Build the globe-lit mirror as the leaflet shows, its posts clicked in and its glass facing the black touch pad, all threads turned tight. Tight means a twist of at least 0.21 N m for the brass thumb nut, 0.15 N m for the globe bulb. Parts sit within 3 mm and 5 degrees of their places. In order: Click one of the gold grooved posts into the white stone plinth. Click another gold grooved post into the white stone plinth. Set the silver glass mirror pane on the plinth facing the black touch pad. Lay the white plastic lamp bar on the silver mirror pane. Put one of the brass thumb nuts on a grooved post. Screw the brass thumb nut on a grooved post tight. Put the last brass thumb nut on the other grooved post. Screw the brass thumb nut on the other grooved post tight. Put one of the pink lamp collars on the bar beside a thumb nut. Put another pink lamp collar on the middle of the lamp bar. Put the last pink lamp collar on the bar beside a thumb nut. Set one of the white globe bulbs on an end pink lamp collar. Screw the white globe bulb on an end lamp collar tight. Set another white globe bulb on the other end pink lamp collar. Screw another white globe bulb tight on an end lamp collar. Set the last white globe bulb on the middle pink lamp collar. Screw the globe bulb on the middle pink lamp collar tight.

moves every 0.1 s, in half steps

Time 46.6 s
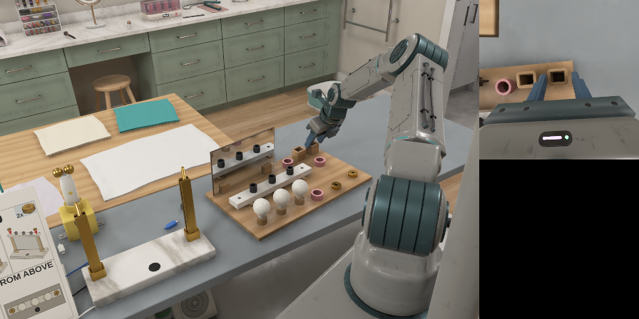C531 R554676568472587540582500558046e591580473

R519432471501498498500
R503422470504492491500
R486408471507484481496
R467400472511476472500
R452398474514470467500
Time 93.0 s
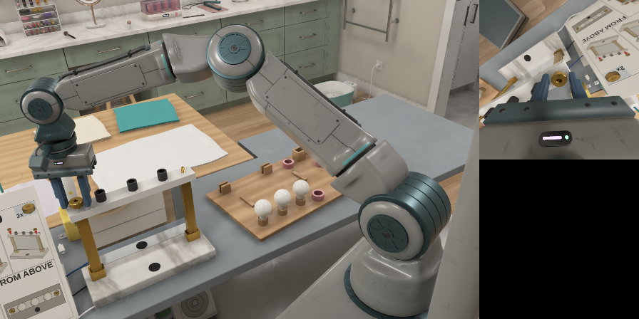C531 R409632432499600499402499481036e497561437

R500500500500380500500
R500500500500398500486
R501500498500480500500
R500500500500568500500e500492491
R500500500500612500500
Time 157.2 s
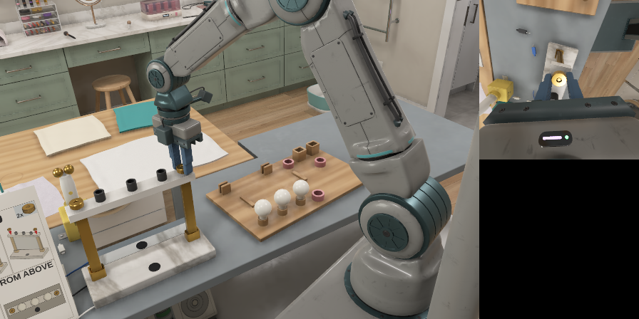C531 R460632462499600500575501434027e525530420

hold
R500500500500504500500
R500504500500518500493
R500506500500532500504
R500506500499540502500
R500506500500538500500
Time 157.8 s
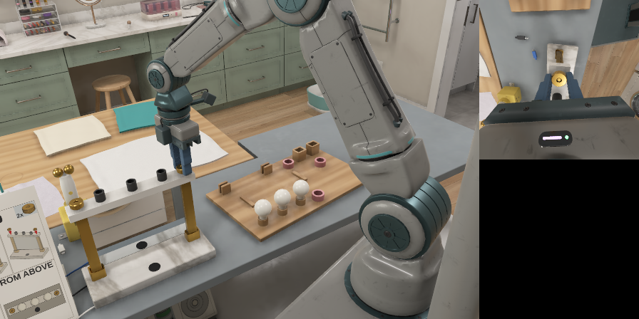C531 R460633462499600500561501421027e524530419

R500504500500524500500
hold
hold
hold
hold
R500504500500512500500
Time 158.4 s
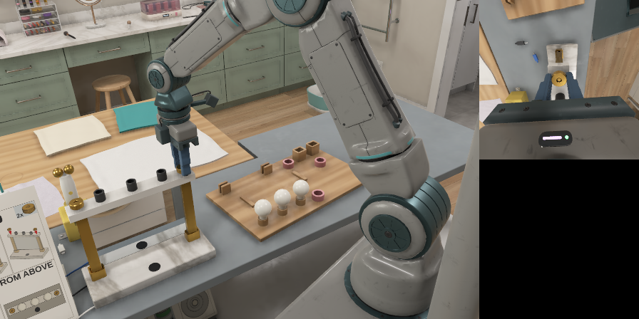C531 R460633462499600500553501415026e524530419

R500504500500522500500
R500504500500526500500
R502504501500526500500
R502504501498518499500
hold
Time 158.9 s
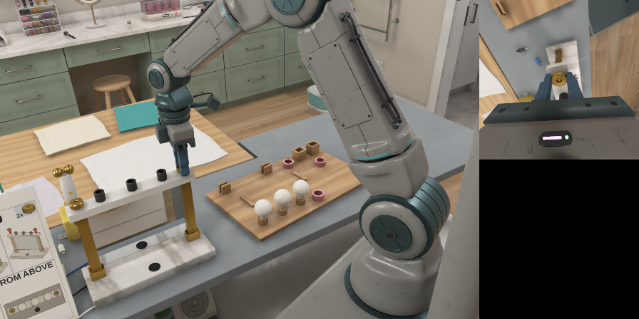C531 R460633462499600500537501407027e523530418

hold
R500504500500510500500
R500504500500518500500
R500504500500522500500
R500504500500520500500
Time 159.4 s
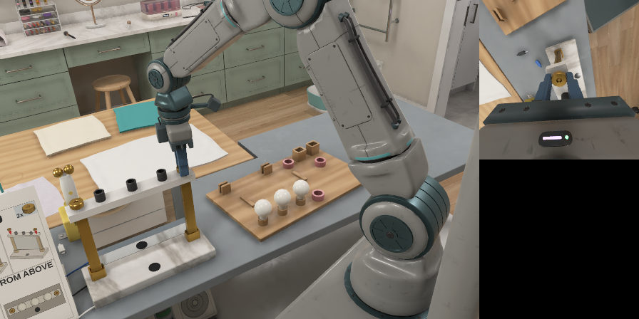C531 R460633462499600500528500404027e522530417

R502502501500514500500
hold
hold
R500500500500502500510
R500498500500494500509
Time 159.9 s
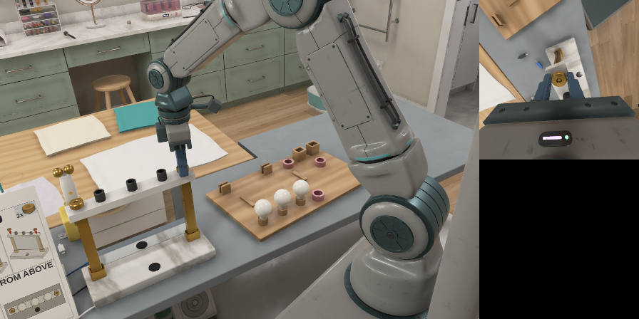C531 R460633462499600500522500402037e522530417

R500496500500456500500
R500498500500416500500e514502520
R499500502500396500500
R501500503500392500500
R500500500500392500500
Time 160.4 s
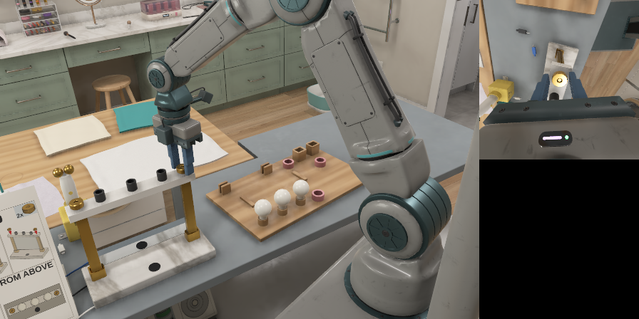C531 R460632463499600500581501441036e525530421

R501500498500400500484
R500500500498438499500
R500500500500476500500
R500500500500496500500
hold
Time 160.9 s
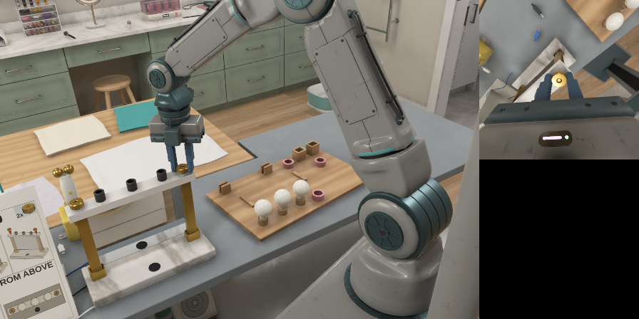C531 R460632462499600500599501485027e527531423

hold
R500500500500502500500
R500502500500512500500
R500504500500526500500
R500504500500532500504
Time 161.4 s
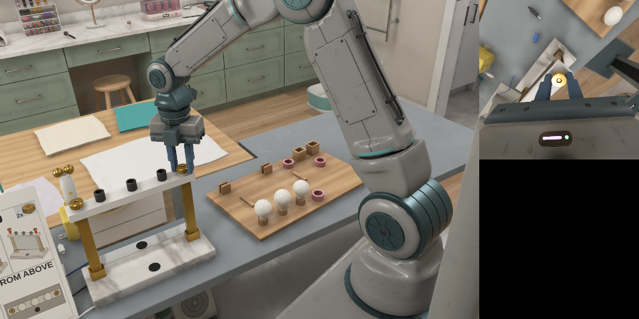C531 R460633462499600500597501474027e526530423

R500504500500532500500
R500504500500532500500
R500504500500532500500
R500504500500532500500
R500502500500532500500
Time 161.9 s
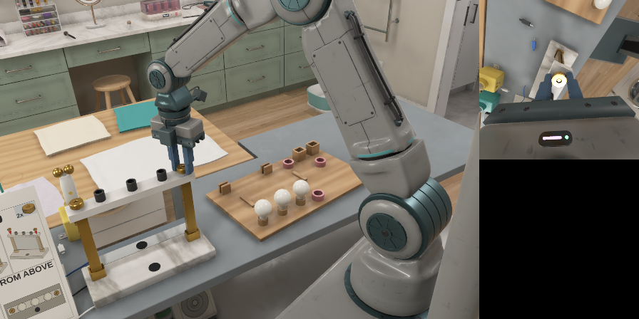C531 R460633462499600500586501449027e525530421

R500502500500532500500
R500502500500530500500
R500502500500520500500
hold
hold
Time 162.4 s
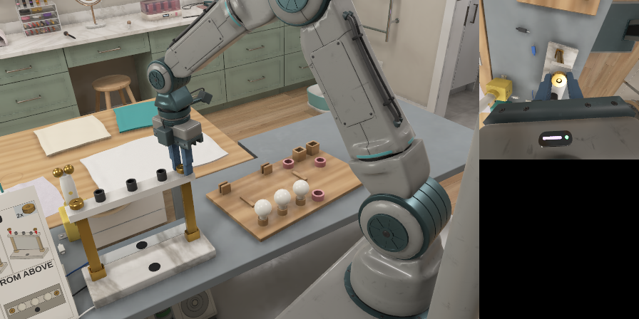C531 R460633462499600500576501435027e525530420

R500502500500502500510
R500502500500502500509
hold
hold
hold
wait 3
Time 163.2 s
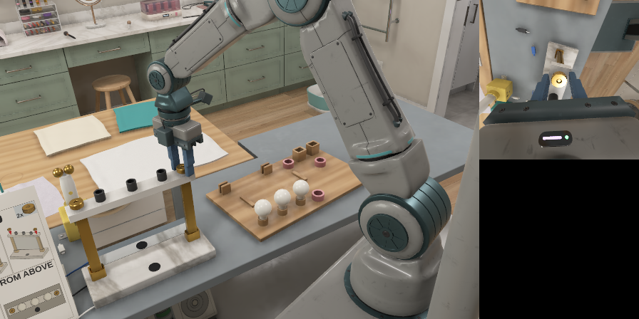C531 R460633462499600500576501435036e524530420

R500496500500500500464
hold
hold
R500498500
R502500501500510500500
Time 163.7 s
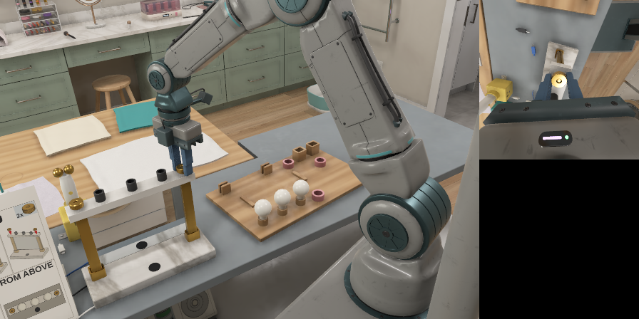C531 R460633462499600500575501434027e524530420

R500500500500520500500
R500500500500526500500
R500500500500496500500
R500500500500484500500
hold
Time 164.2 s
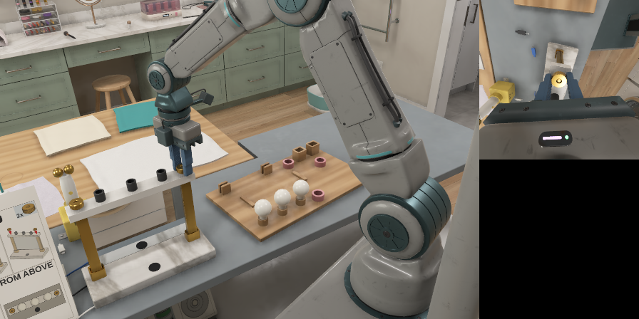C531 R460633462499600500573501431027e524530420

hold
hold
R500502500500510500500
R500504500500520500500
R500506500500528500500
R500504500500528500500
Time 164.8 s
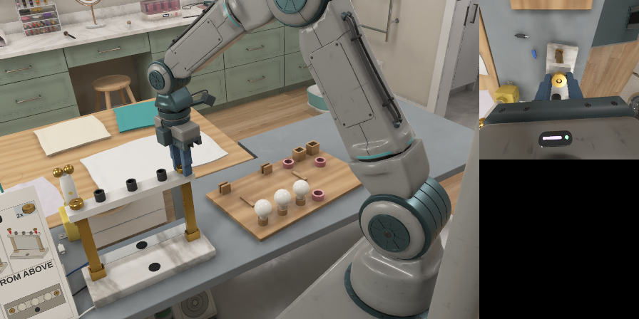C531 R460633462499600500564501423027e524530419

R502504501500518500500
hold
hold
R500504500500508500500
R500504500500514500500
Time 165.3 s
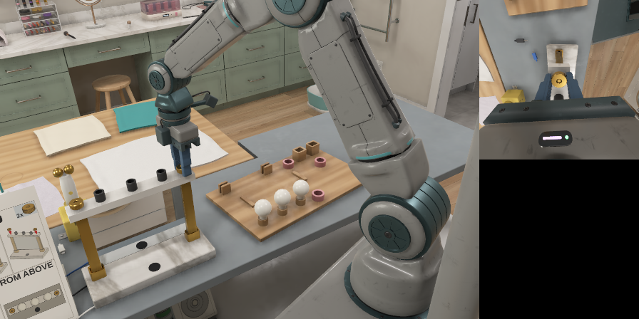C531 R460633462498600500557501418026e523530419

R500504500500516500500
R500504500500516500500
R502504501500512500500
hold
hold
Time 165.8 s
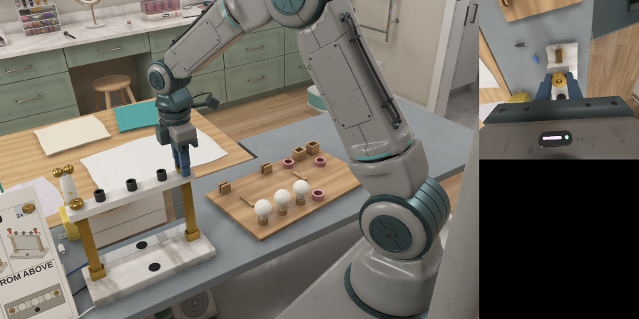C531 R460633462498600500549501413026e523530418

R500500500500500500500
hold
hold
hold
R500500500500500500510
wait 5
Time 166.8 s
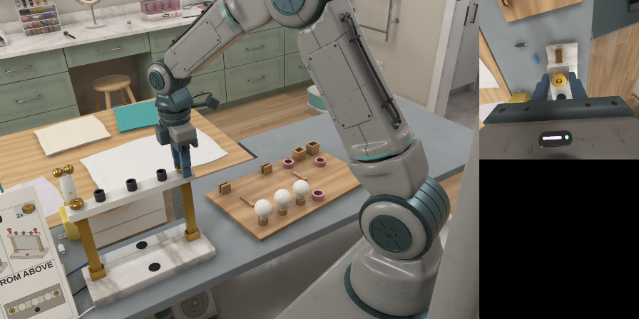C531 R460633462498600500549501413036e523530418

R502472501500502500500
R502446505
R511438523506504505500
R521450548512510512506
R535484582519518520500
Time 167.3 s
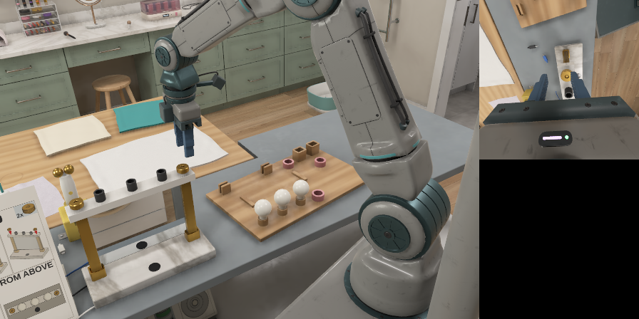C531 R463621470492599507543509410042e529527415

R547518608527522527504
R554536616529526528500
R561538612527528527500
R571540604524530523500
R583542594521532521504
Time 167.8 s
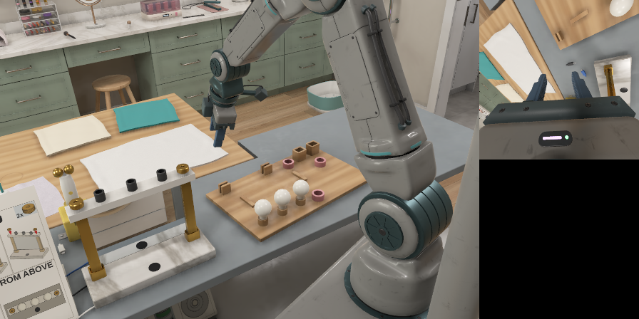C531 R480631499476591534514538409050e535526419

R594546580514534516500
R603548567508534511500
R611548550503534508500
R616548535496534507500
R620548519490530511500
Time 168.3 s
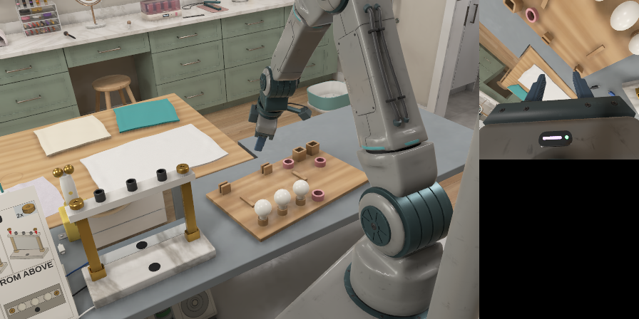C531 R509644513480588544482540410050e542528429

R619548503487524513500
R610542490484518514500
R598536477481512515500
R596536465480508519500e605512518
R603536455475506523500
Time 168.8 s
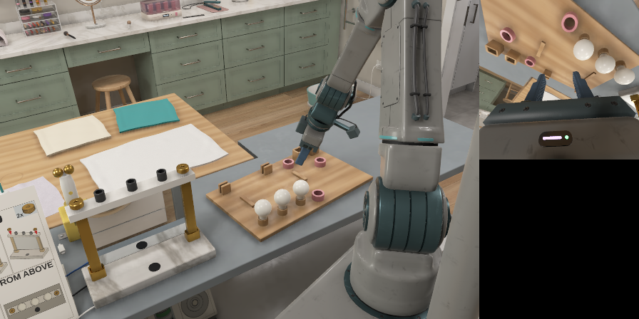C531 R538655508471590532465521409050e568531438

R602538448474504525500
R595542449474504525500
R565546463481502520500
R522548486490500511500
R496538500
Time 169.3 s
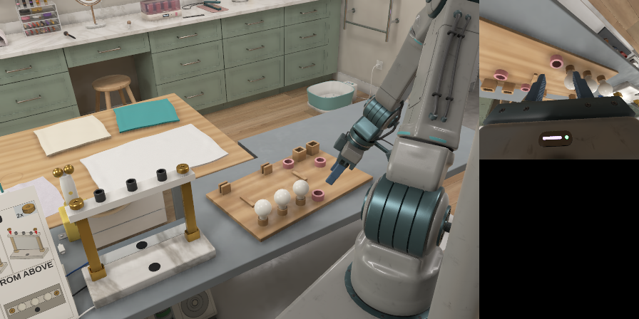C531 R554666499456588518461500408050e592539442

R492518503498500499500
hold
hold
R500500500
R495512506
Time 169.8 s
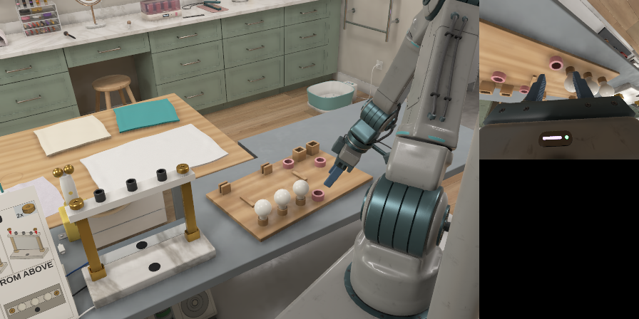C531 R554668499457589518461500408050e592541444

R487534513501500498500
R480552519
R475558519501500498500
R475554514
R478546509
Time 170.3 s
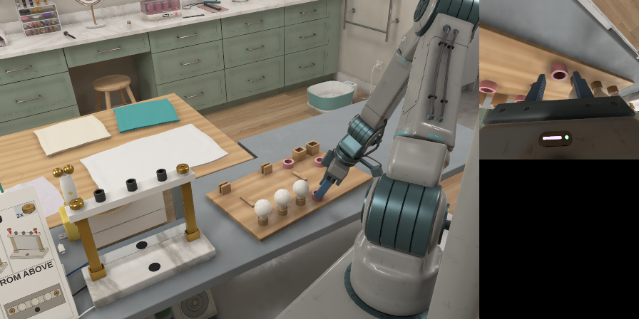C531 R548681503458589518461500408050e593551454

R486532506
hold
R498502499
hold
hold
